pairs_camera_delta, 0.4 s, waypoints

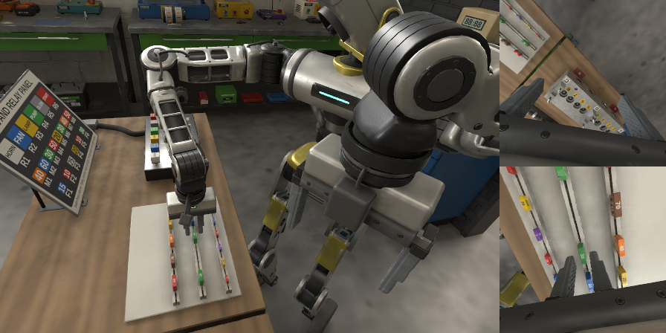R -145 162 730, -7 78 62, -96 11 -25, 22. L 102 93 326, -8 78 62, 75 45 -48, 110. Base. Camera 634, 8 -78 -62

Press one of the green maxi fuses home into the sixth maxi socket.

R: position x=+0 y=+5 z=+4 rotation rx=-0.1 ry=-0.7 rz=-0.3 | L: position x=+0 y=+0 z=+0 | base forward=+0 left=+0 turn_left=+0.1
